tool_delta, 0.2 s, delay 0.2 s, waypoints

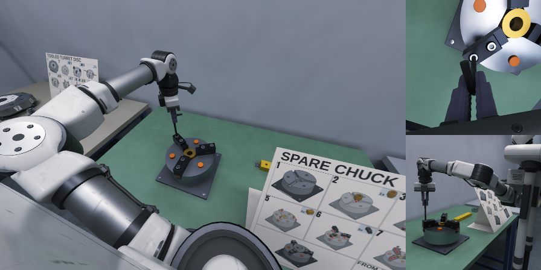R -123 359 471, 0 100 0, 30 0 -95, 8. Base. Camera 614, 0 70 72, 100 0 0

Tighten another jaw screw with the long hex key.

R499502500500500533492 B500500500
